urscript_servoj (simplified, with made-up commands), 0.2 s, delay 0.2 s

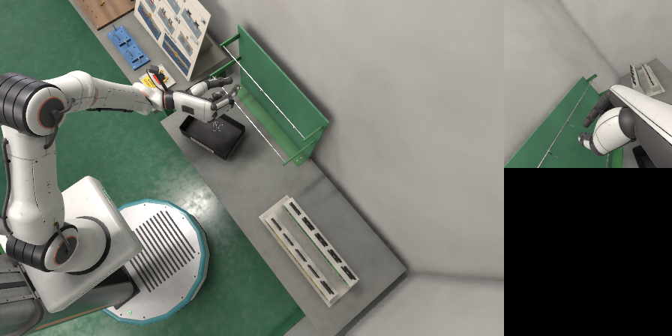R joints -32 39 115 98 -86 81, 720 132 276, 98 4 -21, 5 -100 3, 3, tips 22 48 177, 23 84 179, 8 62 106, -14 58 94, -30 56 84. Torso joints 578. Base. Camera 434 -340 1186, 18 22 -96, 79 -61 0
servoj([-0.5658, 0.6788, 2.0015, 1.7147, -1.5044, 1.4105])
rq_move(249)
set_thumb([0.022, 0.048, 0.177])
set_index([0.023, 0.084, 0.179])
set_middle([0.008, 0.062, 0.106])
set_ring([-0.014, 0.058, 0.094])
set_little([-0.030, 0.056, 0.084])
set_torso([0.578])
set_base([0.000, 0.000, 0.0000])

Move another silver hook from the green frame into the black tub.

servoj([-0.5756, 0.7195, 1.9405, 1.7837, -1.5699, 1.4752])
rq_move(248)
set_ring([-0.014, 0.058, 0.093])
